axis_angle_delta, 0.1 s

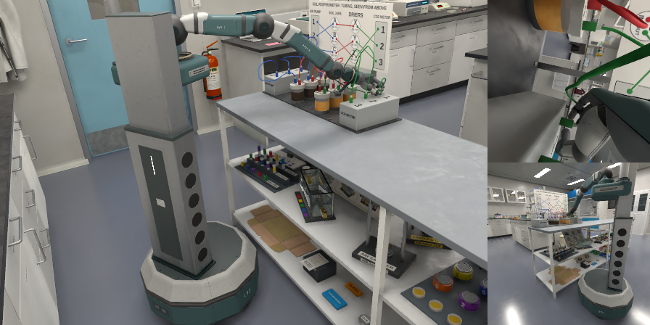R 611 -634 910, 4 -85 -53, 100 -1 10, 12, tips 16 28 106, 18 65 108, 7 45 69. Base. Camera -1045 -1131 1437, 71 55 -44, 58 -81 -8

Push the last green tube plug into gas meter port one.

position: 0.0 0.8 0.5; rotation: 0.07 -0.07 1.00 0.3; gripper: 1.0; thumb: 0.0 0.1 0.0; index: 0.0 0.0 0.0; middle: 0.0 -0.1 0.5
base: 0.0 0.0 0.0
